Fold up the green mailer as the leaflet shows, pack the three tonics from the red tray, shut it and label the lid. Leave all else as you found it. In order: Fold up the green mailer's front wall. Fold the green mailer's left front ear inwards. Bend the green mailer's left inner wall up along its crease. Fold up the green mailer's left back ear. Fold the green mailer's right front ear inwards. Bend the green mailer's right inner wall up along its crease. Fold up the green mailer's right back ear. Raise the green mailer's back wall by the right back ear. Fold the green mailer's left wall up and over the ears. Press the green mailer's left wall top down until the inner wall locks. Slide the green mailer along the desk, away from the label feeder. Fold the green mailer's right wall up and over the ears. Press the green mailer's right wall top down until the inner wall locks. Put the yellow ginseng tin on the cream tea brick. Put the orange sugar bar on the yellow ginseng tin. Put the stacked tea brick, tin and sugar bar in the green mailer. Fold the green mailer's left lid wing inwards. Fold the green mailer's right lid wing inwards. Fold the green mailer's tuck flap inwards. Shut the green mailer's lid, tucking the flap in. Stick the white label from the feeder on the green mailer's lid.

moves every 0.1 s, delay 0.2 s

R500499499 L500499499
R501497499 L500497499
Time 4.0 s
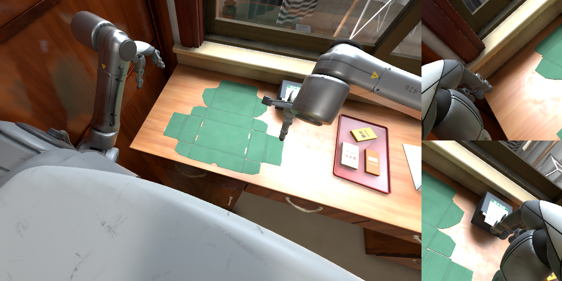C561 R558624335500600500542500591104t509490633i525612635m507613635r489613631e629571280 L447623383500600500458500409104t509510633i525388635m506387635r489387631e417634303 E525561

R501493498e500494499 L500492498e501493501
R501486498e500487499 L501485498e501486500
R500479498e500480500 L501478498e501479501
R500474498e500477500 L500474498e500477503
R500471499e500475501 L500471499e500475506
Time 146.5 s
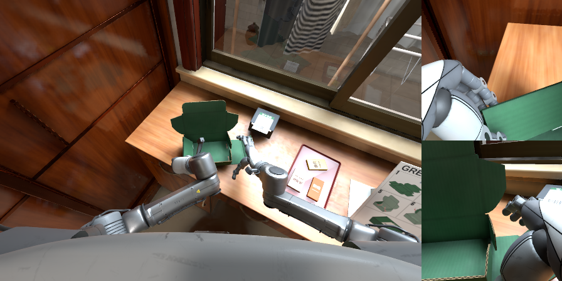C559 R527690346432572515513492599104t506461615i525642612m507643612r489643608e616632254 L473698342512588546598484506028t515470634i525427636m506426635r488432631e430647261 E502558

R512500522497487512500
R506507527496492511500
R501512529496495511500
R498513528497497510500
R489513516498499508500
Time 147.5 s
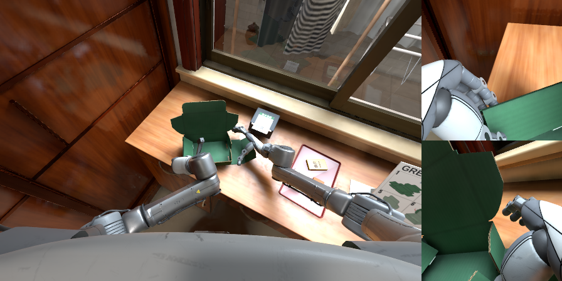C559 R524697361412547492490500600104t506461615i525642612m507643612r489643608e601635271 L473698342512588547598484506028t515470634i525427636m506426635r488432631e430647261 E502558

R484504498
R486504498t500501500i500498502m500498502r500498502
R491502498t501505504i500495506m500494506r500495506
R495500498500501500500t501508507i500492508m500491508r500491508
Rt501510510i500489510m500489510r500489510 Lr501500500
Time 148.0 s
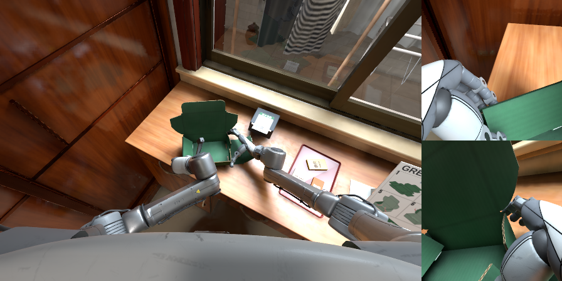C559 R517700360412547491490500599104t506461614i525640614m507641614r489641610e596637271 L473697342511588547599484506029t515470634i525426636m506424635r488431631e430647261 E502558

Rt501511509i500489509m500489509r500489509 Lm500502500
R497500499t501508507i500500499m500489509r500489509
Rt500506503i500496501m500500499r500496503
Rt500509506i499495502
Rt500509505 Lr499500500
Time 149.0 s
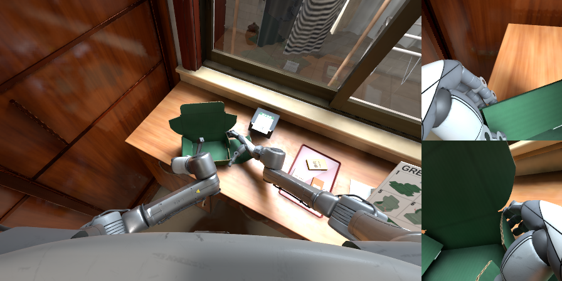C559 R517700360412547491490500600104t506467622i525633621m507630623r489627623e596637271 L473697342511588546599484506029t515470634i525425636m507424636r488431631e430647261 E502558

Rt499507503
R496500498t499507504
R496500498t499507504
Rt499506504
Rt499506503
Rt499505503i500495503
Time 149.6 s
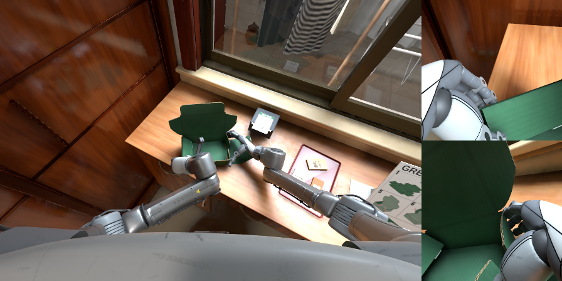C559 R517700360412547491490500599104t506468622i525633621m507630623r489627623e596637271 L472697342511588546599484506029t515470634i525424636m507423636r488431631e430647261 E502558

R497499497t498505502
Rt498505503
Rt498505502
R496500499t498505502
Rt498504502
Rt498505502
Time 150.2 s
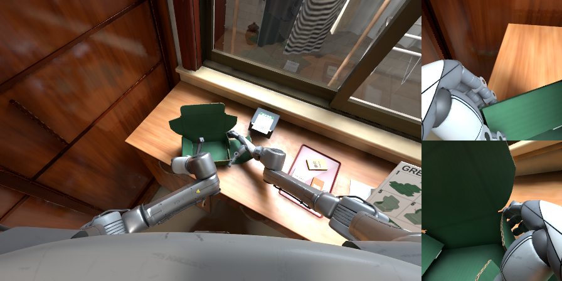C559 R517700360412547492490500600104t506468622i525633621m507630623r489627623e596637270 L472697342511588546599484506029t515470634i525424636m507423636r488431631e430647261 E502558

Rt498505503
R497499498t498505502
R498499498t498506503
Rt498505502
R499499499t498505502
R499498499t498505502
R499498499t498505502
R500498499t498505503i501496502
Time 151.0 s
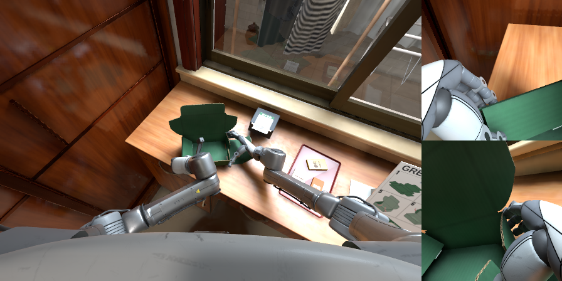C559 R518700360412547492490500600104t506468621i525632621m507630623r489627623e597637270 L473697342511588546599484506029t515470634i525424636m507423636r488431631e430647261 E502558

Rt498505503
Rt497505503
Rt497504502
Rt497504502
Rt497504501
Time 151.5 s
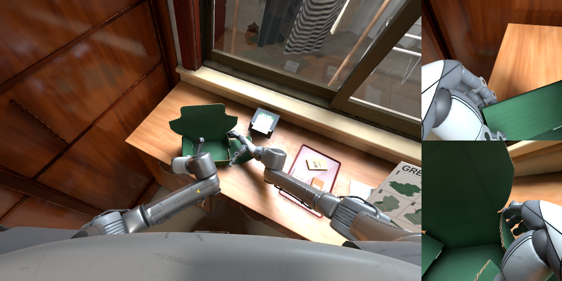C559 R518700360412547492491500600104t506469623i526632622m507630623r489627623e597637270 L473697342511588546599484506029t515470634i525425636m507424636r488431631e430647261 E502558

Rt497504501i500496502 L500500499500501498500i500502499m500502500
Rt498504501 L497497500496505490500i500501500m500501500e492501490
Rt498504502 L493495501493508483500t500501500i500499500m500499500e490502478
Rt498504502i500497502 L491493502493509480500r500499500e493503473
Rt497503502 L490492502495509480500t500501500i500499500m500499500r500498500e490501479
Rt497503501 L491491502496508481500t500501500i500499500m500499500e483499487
Rt497502501i500497502 L492492502497507481500t500502500i500499500r500498500e479497493
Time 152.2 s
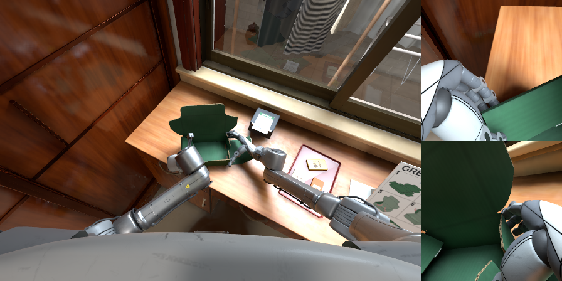C559 R518700360412547492491500600104t506470623i525631622m507630623r489627623e597637270 L471696342536586536592461499033t515471634i525423636m507421636r488430631e426648252 E502558

Rt497502500i500496502r500499501 L492492502497506482500t499506500i500495500m500496499r500494500e479496495
Rt497501500i500494503m500498501r500498502 L491493501498506484500t498510500i499493499m500493499r500488500e479495495
Rt497502501i500493504m500498502 L490494501499505486500t498511499i499490498m500489498r500487500
R500499499t496503501i501493504m500497502r500498501 L488495500500505487500t498511499i499489498m500489499r500486500
Rt496505502 L488495500501504488500t498510500i500488499m500491500r501488500
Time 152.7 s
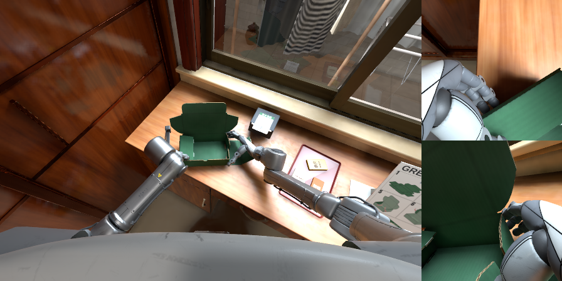C559 R518700360412547492491500600104t507473625i525630623m507629623r489626624e597637270 L468692343565571526575434491047t514479634i525415636m507415636r488421631e415646248 E502558

Rt496506502 L489496502500504489500i500491499r501488500
Rt499508503i499499501 L493497509499505493500i500498500r501491499
Rt499507503i499499501m500499501 L496498515498505496500i500504501r501493499
Rt499507502i500498501m500498501 L497499518498505498500m500502500r500501500
Rt498506502i501496502m500498501r500499501 L498499517498505499500i500504501r500504501
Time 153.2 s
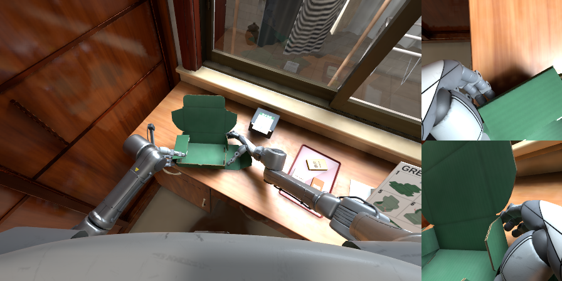C559 R518700360412547492491500600104t508480629i524625626m507627625r489624624e597637270 L464689345579558520561422486072t512491634i524402634m506402635r489403631e409644250 E502558

Rt498506502i501495502 L499499509m500503500
Rt498506501i500495502m500498501 L499499502
Rt498506501m500498501 Li501502500r500502500
Rt499514501i500488506m500490505r500497502 Li501501500m500502500r500502500
Rt499513501m500491505r500493504 Lr500503500
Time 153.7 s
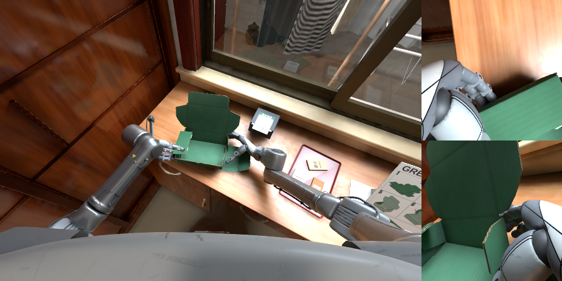C559 R518700360412547492491500600104t509489632i524622627m507624627r489623625e597637269 L463689350580558514559421485069t512491634i524407635m506404635r489405632e408642255 E502558

Rt499512500i501489505r500493504
Rt498507500i501493503m500497502
Rt497506500i500495502m500498501 Lr500502499
Rt498511502i500490504m500492503r499496502 L501499499
Rt498507502i500493503m500493503r499493502
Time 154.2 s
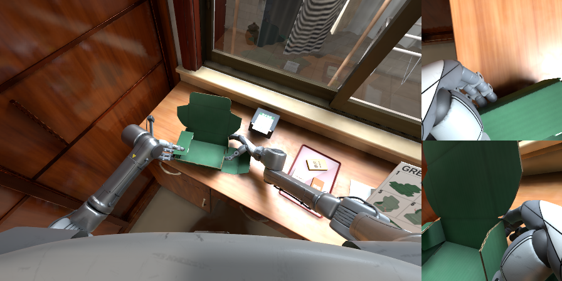C559 R518700360412547492491500600092t511505633i524610633m506614632r489616630e597637270 L463689350580558514560421485068t512491634i525408635m506405635r489406632e408643255 E502558

Rt499508501i501488503m500487503r500491501 Lr500502500
Rt498487498i501500499m500495501r500492500
Rt497482498i502505499m500501500r500498500 Lm500500501
Rt497477497i501509499m500509500r500505500 Lr500502501
Rt497482497i501512498m500511499r500509499 Lm500499500
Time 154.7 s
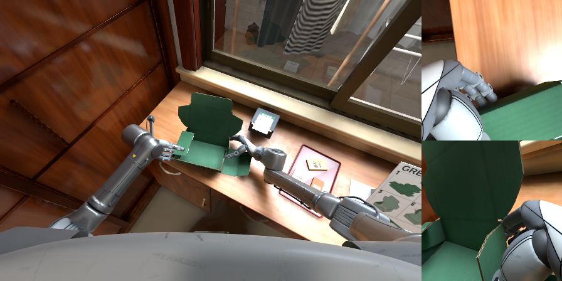C559 R518700360412547492491500600079t511507635i524602636m506603635r489606631e597637270 L463689351580558514560421485068t512491634i525408635m506405635r488407631e408643255 E502558

Rt498484494i500515494m500511497r500510497 Lm500500499
Rt499493497i500513494 Lm500501500
Rt500496498i500510495 Lm500502500r501501500
Rt500501500
Rt500502500i500501499
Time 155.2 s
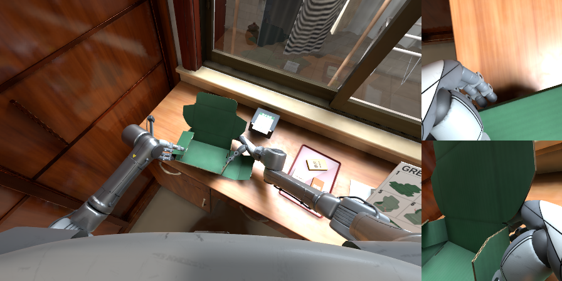C559 R518700360412547492491500600104t508482629i525622630m506617633r488617629e597637270 L463689351580558514559421485068t512491634i525408635m506406636r488407632e408643255 E502558

R506498498t500503500i500498500
R518496497i500497501
R527493495t500504502i500493504m500497502r500498501
R528492492t501506504i500490506m500494503r500495503 Lr499500500
R524491485t501509503i500487505m500491502r500491503 Lr500499500
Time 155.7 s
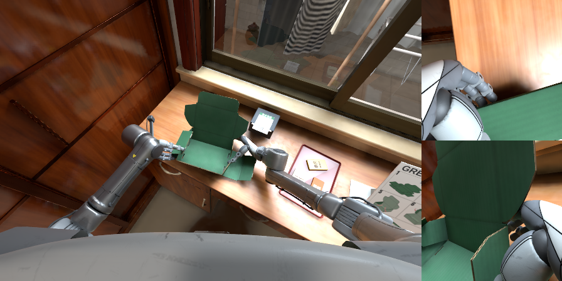C559 R524698359412547492491500600104t508485630i525622630m506617633r488618628e602636268 L463689351580558514559421485067t512491634i525408635m506407636r489408632e408643255 E502558

R517489475t501510502i500487503m500489501r500489502
R508486473497503498500t501509501i500489501m500489500r500489501 Lr500499500
R499482478490510494500t501505500i500492500m500489500r500490500
R492477487483518491500t500501500i500492500m500489500r500490500
R487473493480523490500t500501500i500491500m500489500r500490500
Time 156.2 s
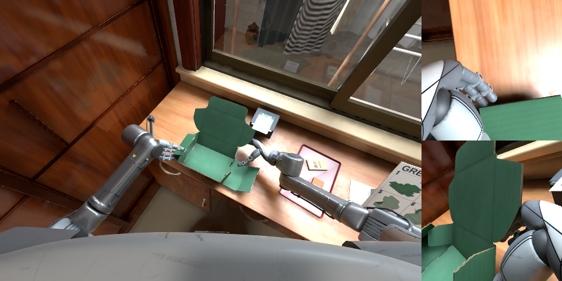C559 R532693350413549494495504600090t510497634i525604635m506603635r489604632e616630259 L463689351580558514559421485067t512491634i525408635m506407636r489407632e407643255 E502558

R486473495478525488500t501504500i500489500m500489500r500489500
R487474495476525487500t501508500i500501500m500489500r500489500 Lm500501500
R489479497477523487500t502510500m500489500r500489500
R492487502479519488500t502511500m500489500r500489500
R494493509482516489500t502512500m500490500r500489500
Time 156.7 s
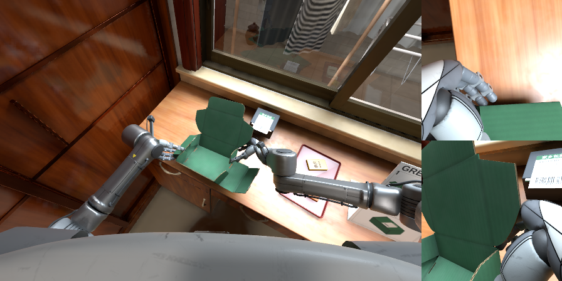C559 R526681347425565507540537584071t511504634i525595635m506586635r489588631e625612281 L463689351580558514559421485067t512491634i525408635m506406636r489407631e408643255 E502558

R497497514484514490500t502512500m500496500r500495500e476489541 Lm500502500
R497500517485514491500t502512500m500500501r500496500e474490538
R498501518485514491500t502511500m500502500 Lm500502499
R498500518485514491500t500511499i499491501m500496499r500505500
R498500518485514491500t502525494i499481500m500490497
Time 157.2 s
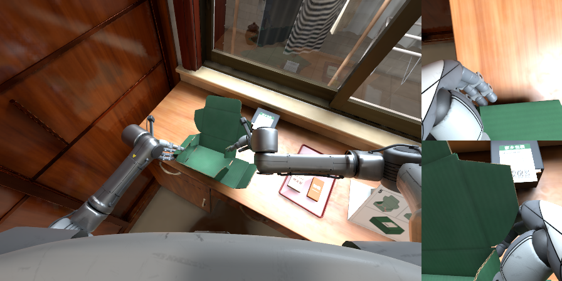C559 R526680353439579506568549555051t514521634i525598635m506577636r489576632e614607299 L463689351580558514559421485067t512491634i525408635m506407636r489407631e408643255 E502558

R498500518485514491500t503537485i498472497m500485495
R498500518485514492500t503534486i499476496m499484496r500500499
R497500518485514492500t500518492i499487497m499489497r500496500
R497501518485515492500t494472511i502510503m500508503r500494500
R498500515488512493500t492462514i502506503 Lm501500501
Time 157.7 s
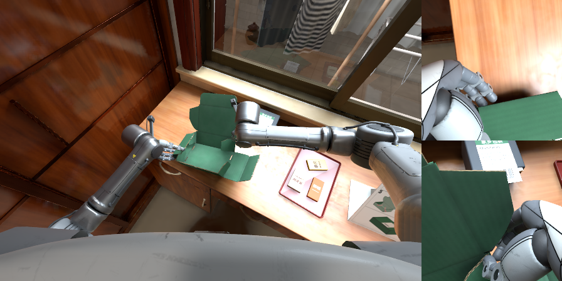C559 R527681361452588497585547522000t521559622i523570633m506563631r489581631e599604311 L463689350580558514559421485067t512491634i525408635m506408635r489406631e408643255 E502558

R498499508493506496500t494469510
R499499502498502499500t498489502i500498500 Lm500499501
hold
Rt500501500m500501500
R501499499i500499500
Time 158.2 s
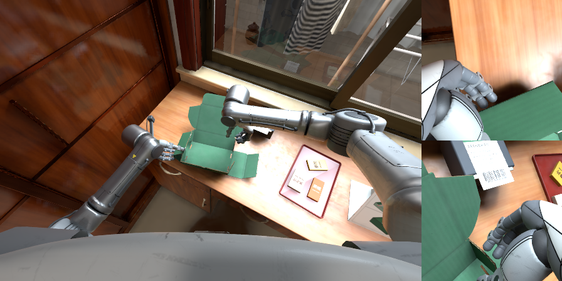C559 R526682366458590491591542503033t514526634i525576636m506574635r489575631e591603316 L463689350580558514559421485067t512491634i525408635m507407636r489406631e408643255 E502558

hold
hold
R501499499 L502498498
R502499498 L504497498
L503498498501500499500
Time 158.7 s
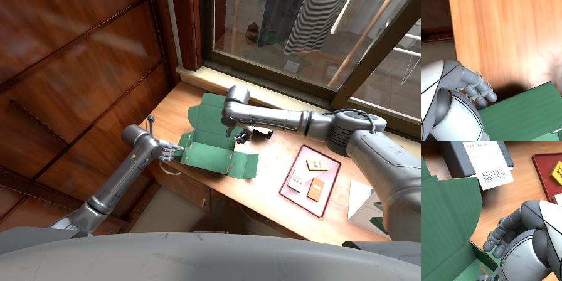C559 R526682366458590491591542503032t515526634i525575636m506575635r489575631e591603316 L463689350580558514559421485067t512491634i525408635m507407636r489406631e408643255 E502558

hold
L500499499500500500500
hold
hold
hold
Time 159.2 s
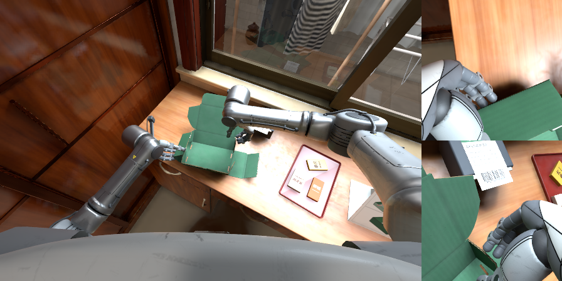C559 R527682366458590491591542503032t515526634i525575636m506575635r489575631e591603316 L464689350581557514559421485067t512491634i525408635m507407636r489406631e408643255 E502558

hold
R501498499 L501499499
L502498499
R501499498
L501499499
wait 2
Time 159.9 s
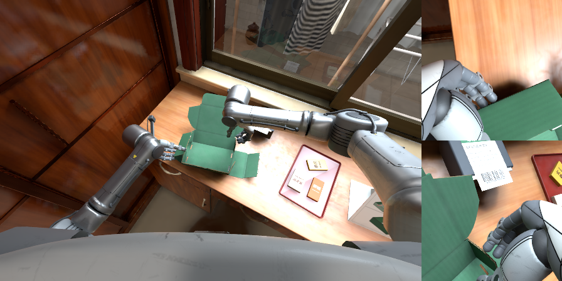C559 R527681366458590491591542503032t515526634i525575636m506575635r489575631e592603315 L464689350581557514559421485067t512491634i525408635m507407636r489406631e408643255 E502558

R509502502495501501500
R522508505486503503500
R526512505483504505500
R520514503485503505500
R509515499490502503500
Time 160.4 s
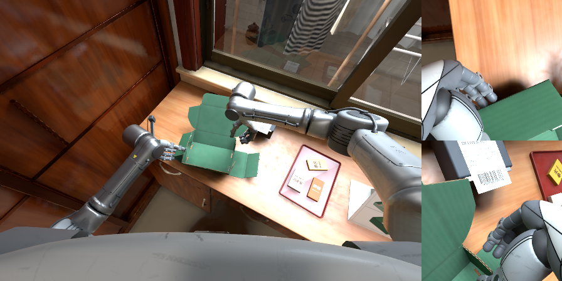C559 R533684367454586479589546493032t515526634i525575636m506575635r489575631e591603316 L464689350581557514559421485067t512491634i525408635m507407636r489406631e408643255 E502558

R498516495
R491517492
R489517492t500501500i500498500
R492512495t501505500i500495500m500496500r500496500
Rt501506500i500494500m500495500r500495500
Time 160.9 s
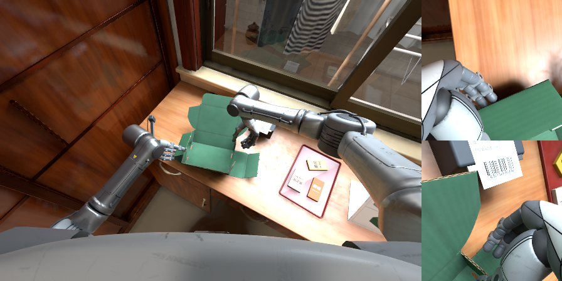C559 R532694365451583472587547488032t515527634i525574636m506575635r489575631e585606316 L464689350581557514559421485067t512491634i525408635m507407636r489406631e408643255 E502558

R500501498i500493500m500495500r500495500
Rt501505500i500493500m500495500r500495500
Rt501505500i500493500m500495500r500495500
Ri500493500m500495500r500495500
Rt501505500i500493499m500495500r500495500
